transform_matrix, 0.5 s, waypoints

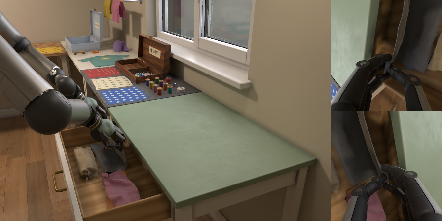R 491 -79 744, 58 17 -80, 82 -12 56, 0, tips 0 -9 145, 23 -1 145, 0 9 149, -23 -4 145. L 483 135 741, 57 -17 -80, -82 -12 -56, 0, tips 0 6 145, 23 1 145, 0 -9 149, -23 3 145. Base. Camera 238 -1102 1327, 37 84 -39, 91 -41 -1
right matrix: 0.001 0.816 0.578 0.491 0.977 -0.123 0.173 -0.079 0.212 0.565 -0.797 0.744; gripper: 0.000; thumb: 0.000 -0.009 0.145; index: 0.023 -0.001 0.145; middle: 0.000 0.009 0.149; ring: -0.023 -0.004 0.145
left matrix: 0.004 -0.820 0.573 0.483 -0.978 -0.122 -0.167 0.135 0.207 -0.559 -0.803 0.741; gripper: 0.000; thumb: 0.000 0.006 0.145; index: 0.023 0.001 0.145; middle: 0.000 -0.009 0.149; ring: -0.023 0.003 0.145
base: 0.000 0.000 0.000

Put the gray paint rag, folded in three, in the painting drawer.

right matrix: 0.008 0.877 0.480 0.472 0.979 -0.103 0.173 -0.079 0.202 0.469 -0.860 0.716; thumb: 0.000 0.000 0.141; index: 0.023 -0.002 0.144; middle: 0.000 -0.003 0.145; ring: -0.023 -0.003 0.145
left matrix: 0.003 -0.883 0.469 0.465 -0.980 -0.096 -0.175 0.135 0.200 -0.459 -0.865 0.713; thumb: 0.000 -0.001 0.141; middle: 0.000 0.002 0.145; ring: -0.023 0.004 0.145
